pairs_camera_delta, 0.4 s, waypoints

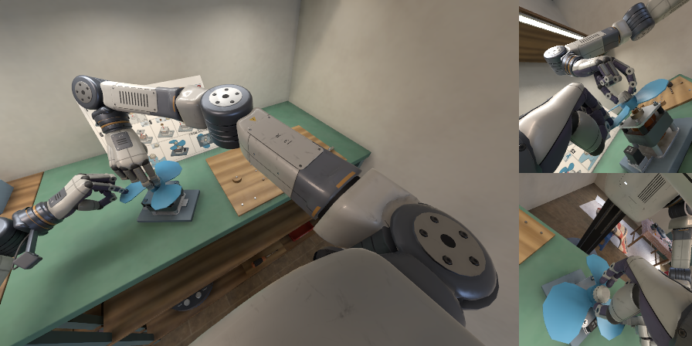R -301 13 487, 0 69 72, 52 62 -59, 36, tips 15 21 124, 23 72 126, 7 73 125, -10 40 66, -21 39 60. L -379 46 488, 56 -4 83, -39 87 31, 0, tips 21 -44 81, 18 -41 121, 6 -44 75, -10 -40 66, -22 -39 60. Base. Camera 510, 0 -69 -73

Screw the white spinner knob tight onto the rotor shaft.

R: position x=+1 y=+1 z=+1 rotation rx=+0.1 ry=+0.8 rz=+0.0 grip=-10 thumb thumb_x=+0 thumb_y=+4 thumb_z=+0 index index_x=+0 index_y=-7 index_z=-1 middle middle_x=+0 middle_y=-4 middle_z=+0 ring ring_x=+0 ring_y=+0 ring_z=+0 little little_x=+0 little_y=+0 little_z=+0 | L: position x=+0 y=+1 z=+2 rotation rx=-0.1 ry=+0.0 rz=+0.0 thumb thumb_x=+0 thumb_y=+0 thumb_z=+0 index index_x=+0 index_y=+3 index_z=-2 middle middle_x=+0 middle_y=+0 middle_z=+1 ring ring_x=+0 ring_y=+0 ring_z=+1 little little_x=+0 little_y=+0 little_z=+0
